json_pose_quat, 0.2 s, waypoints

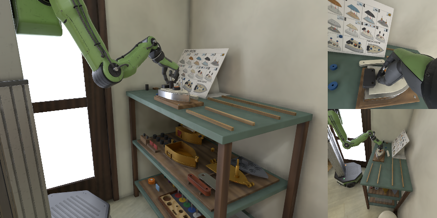R 541 -307 902, 24 15 -96, 68 -74 6, 11, tips 14 30 124, 15 67 125, 7 45 63, -10 43 56. Base. Camera -370 -940 1050, 77 58 -26, 60 -80 -1
{"arm": {"position": [0.541, -0.307, 0.902], "rotation": [0.025, -0.921, -0.363, -0.142], "gripper": 0.011, "thumb": [0.014, 0.030, 0.124], "index": [0.015, 0.067, 0.125], "middle": [0.007, 0.045, 0.063], "ring": [-0.010, 0.043, 0.056]}, "base": [0.000, 0.000, 0.000]}

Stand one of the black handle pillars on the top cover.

{"arm": {"rotation": [0.024, -0.921, -0.363, -0.141], "gripper": 0.015, "thumb": [0.015, 0.026, 0.124], "middle": [0.007, 0.044, 0.067], "ring": [-0.010, 0.042, 0.060]}}
